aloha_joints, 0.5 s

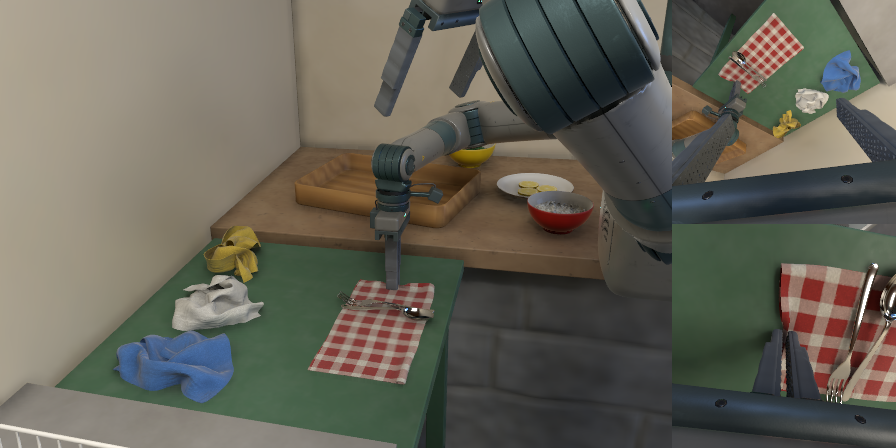R joints 70 43 -81 119 -105 90 -105, 508 -179 13, 0 5 -100, 0 100 5, 6. L joints 147 53 -89 128 -54 83 -134, 388 175 491, 39 -27 -88, 58 82 0, 128. Torso joints 745. Base. Camera 241 1066 694, 27 -88 -39, -96 -28 -4
[2.571, 0.924, -1.560, 2.235, -0.935, 1.449, -2.339, 1.00, 1.216, 0.754, -1.422, 2.081, -1.832, 1.562, -1.839, 0.05, 0.745, 0.000, 0.000, 0.000]

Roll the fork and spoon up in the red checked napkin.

[2.571, 0.924, -1.560, 2.234, -0.935, 1.449, -2.339, 1.00, 1.214, 0.754, -1.424, 2.079, -1.835, 1.563, -1.841, 0.06, 0.744, 0.000, 0.000, 0.000]
